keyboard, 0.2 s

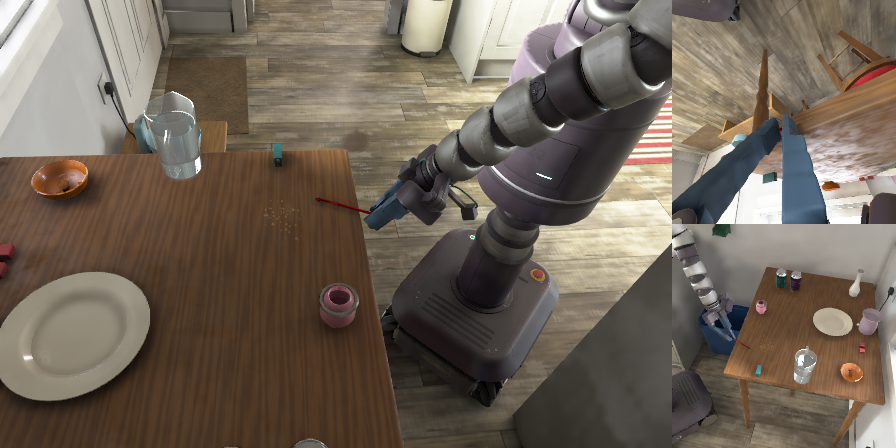R 122 710 644, -47 87 16, -33 0 -95, 6. Camera 702, 5 75 66, 100 -6 0

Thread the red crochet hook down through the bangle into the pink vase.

> a2 r16 s2 k1 l1 x6
